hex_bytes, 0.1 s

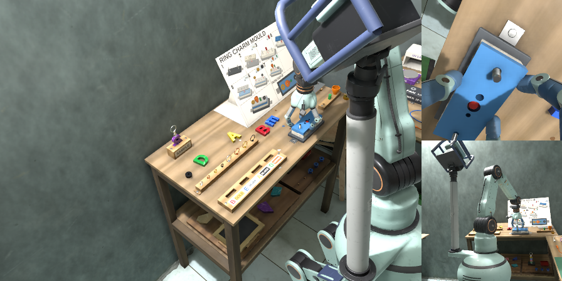R 268 880 1023, 1 100 0, -73 1 69, 61, tips 0 -43 147, 31 20 146, -31 20 146. Base. Camera 923, -6 68 73, 100 9 0

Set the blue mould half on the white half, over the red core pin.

80080180C800800800AC48008008008008008007F0808800800800800
